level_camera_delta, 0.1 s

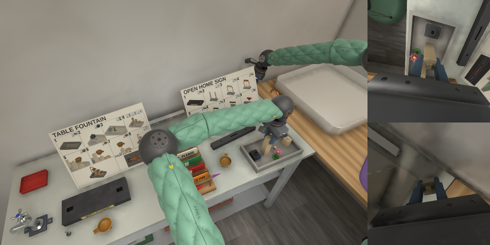R 335 845 1021, -32 94 12, 37 0 93, 27. L 330 796 570, 1 100 0, -37 0 93, 27. Camera 924, -6 75 66, 100 8 0

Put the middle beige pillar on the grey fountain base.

R501497500500500500490 L500500500500500501473
